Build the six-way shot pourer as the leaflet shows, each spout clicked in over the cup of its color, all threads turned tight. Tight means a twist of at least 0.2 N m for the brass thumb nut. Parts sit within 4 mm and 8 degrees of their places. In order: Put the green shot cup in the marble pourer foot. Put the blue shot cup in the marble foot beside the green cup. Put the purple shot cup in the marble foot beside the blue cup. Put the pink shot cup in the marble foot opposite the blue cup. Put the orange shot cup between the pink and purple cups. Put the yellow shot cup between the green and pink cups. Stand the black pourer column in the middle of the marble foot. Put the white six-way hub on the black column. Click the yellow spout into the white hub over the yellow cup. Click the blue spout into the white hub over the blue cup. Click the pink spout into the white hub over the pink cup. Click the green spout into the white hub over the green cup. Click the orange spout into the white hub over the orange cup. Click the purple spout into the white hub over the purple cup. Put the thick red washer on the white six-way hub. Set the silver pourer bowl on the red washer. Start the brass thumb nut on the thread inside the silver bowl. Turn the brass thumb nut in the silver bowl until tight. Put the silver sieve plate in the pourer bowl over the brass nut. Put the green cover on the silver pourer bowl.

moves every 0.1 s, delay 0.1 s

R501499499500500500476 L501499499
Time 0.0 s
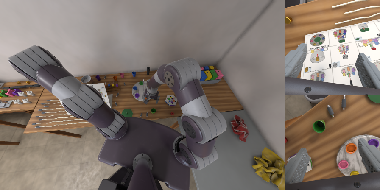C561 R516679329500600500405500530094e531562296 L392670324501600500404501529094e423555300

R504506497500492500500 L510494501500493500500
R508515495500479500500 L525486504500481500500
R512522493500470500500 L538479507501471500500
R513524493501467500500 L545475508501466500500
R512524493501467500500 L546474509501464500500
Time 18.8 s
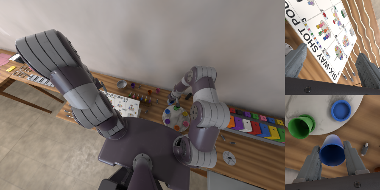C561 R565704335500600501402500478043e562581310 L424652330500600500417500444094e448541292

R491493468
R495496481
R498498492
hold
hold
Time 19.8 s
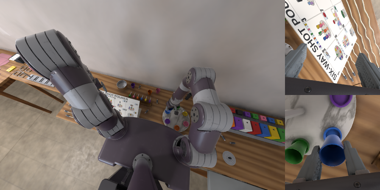C561 R561709322501600500402501478043e560583309 L424652330500600500417500444094e448541292

R501517499
R500514499
R500512499500500500519
R500507499
hold
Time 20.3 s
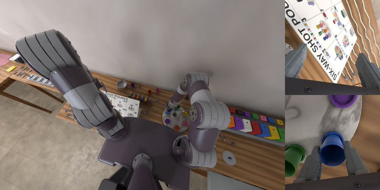C561 R561718322501600501402501478044e559592309 L424652330500600500417500444094e448541292

hold
hold
hold
R501488499 L510502513500499500476
R502477498500501500500 L520506528
R508468497500504500500e506468496 L526509538500498500500e502504514
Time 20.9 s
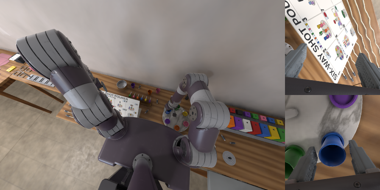C561 R561717322501600501402501478062e559591309 L425653332500600500418500443089e448541294

R515462494500508500500e512463493 L528510542501498500500e505513529
R525459490500512500500 L529512544501498499500e506513534
R532460487500515500500 L530514543501498499500
R535461485499516501500 L529517541501498499500
R536461486499517501500 L528519541502498500500
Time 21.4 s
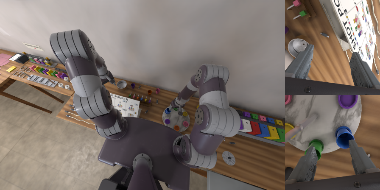C561 R570699318501600501400501494062e566573303 L439660353500600499420499441070e451549310

R537460485499517500500 L528522541502498500500
R536461483499517500500 L527524540501498499500
R535463479500517500500 L526527538501498499500
R535465475500517500500 L525530537502498499500
R534468470499516500500 L524532536502498500500
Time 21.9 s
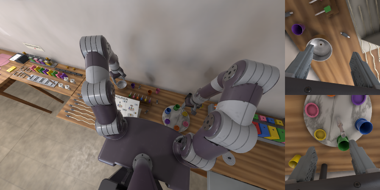C561 R588679310500600501403500524062e576556287 L453672373500600498422499438070e457562328

R533470466499516500500 L523534535501497500500
R531472463499517500500 L522535533
R529474460499517500500 L521536532502498499500
R527477457499517500500 L519537530502498499500
R526480455499516500500 L517536526502498500500
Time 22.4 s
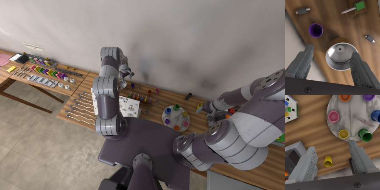C561 R605664293500600501414499552062e579546268 L465691391500600499424499435070e463584342

R524482455499516500500 L513533520502498500500
R522484456499515500500 L509528514
R517488461498513500500 L504516507
R513491467498511500500 L501506502
R508494480 L500500500
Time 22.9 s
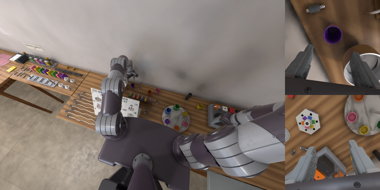C561 R616655272499600501431499573062e578541254 L471706400500600499426499433070e467603348

hold
hold
hold
R500499499500501500500
hold
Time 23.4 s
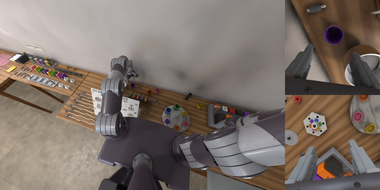C561 R618654267499600500435500576062e578541252 L471706401500600500426500433070e467603348

L498499499
hold
hold
hold
L507511493
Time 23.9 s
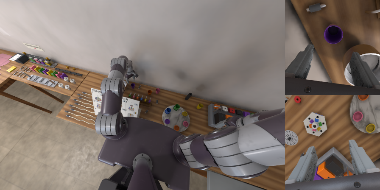C561 R618654267499600500436499577062e579541252 L471706401500600500426500433070e467603348

L513524488
L511532489
L505531495
L501527498
L499520499
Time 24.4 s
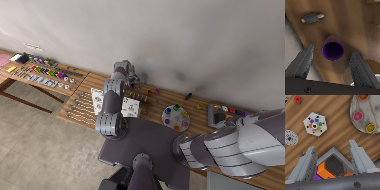C561 R618654267499600500436499577062e578541252 L475718397500600500426500433070e469611348

L499510499
hold
L500499499
L500499499500500500460
L500499499500500500460
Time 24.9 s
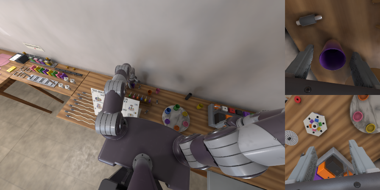C561 R618654267499600500436499577062e578541252 L475724397500600500426500433070e469616348

L499499500500500500460
L499499500500500500490
L499499499500500500490
L500499499500500500490
hold
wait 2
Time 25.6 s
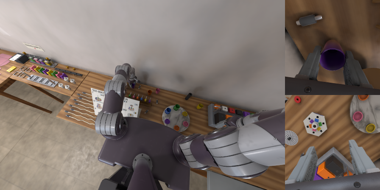C561 R618654267499600500436499577062e578541252 L475724397500600500426500433043e469617348

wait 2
L503482495
L508466489
L517461478
L525466467
L531473461
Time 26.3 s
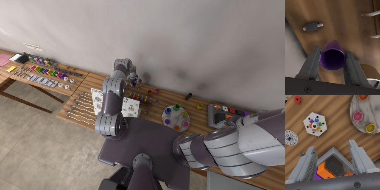C561 R618654267499600500436500577062e579541252 L480712391500600501426500433043e472604347

L534478458499499499500
L535481457
L534482457
L534482455
L533484454
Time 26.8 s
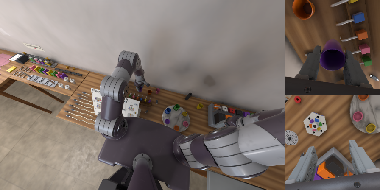C561 R618654267499600500436500577062e578541252 L497701370500600501427500432043e483585337

L531486453
L527490451
L523494447
Re500501500 L519498445e522487478
L514502444499500499500
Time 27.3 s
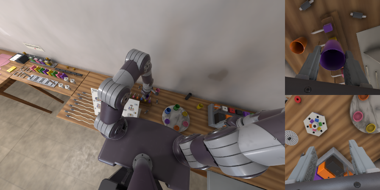C561 R618654267499600500436500577062e578541253 L510696345499600501427500432043e495574324

L510505444
L505509444
L502511448e517505476
L499512454
L497510464
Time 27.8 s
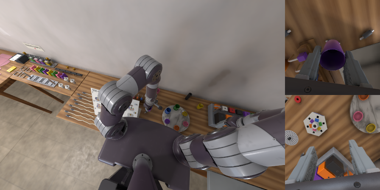C561 R618653267499600500436500577062e578541253 L514699318500600500427500432043e505572312

L497506479
L498502492
hold
hold
hold
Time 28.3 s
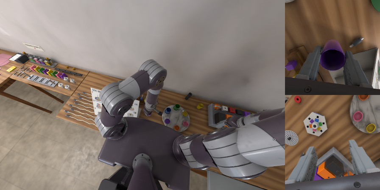C561 R618653267499600500436499577062e577541252 L513701311500600500427500432043e509574308

hold
B500497500
B501487500
B501473499
B502460499
B502450499
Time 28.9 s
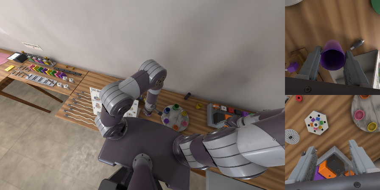C561 R619652267500600500436500577062e580541252 L515701310501600500427500432043e512574307

B502444499
B502442498
B502445498
B502452499
B502461499
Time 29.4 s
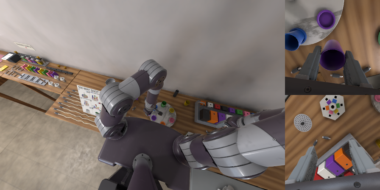C561 R617653268499600500436499577062e576541253 L512701311499600500427500432043e507574308

B502474499
B501489500
hold
hold
hold
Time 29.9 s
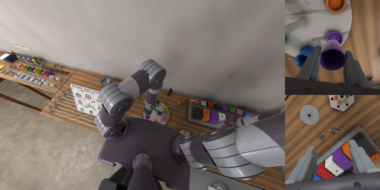C561 R617653268499600500436499577062e575541253 L512701311499600500427500432043e506574308

R502501498
hold
hold
hold
hold
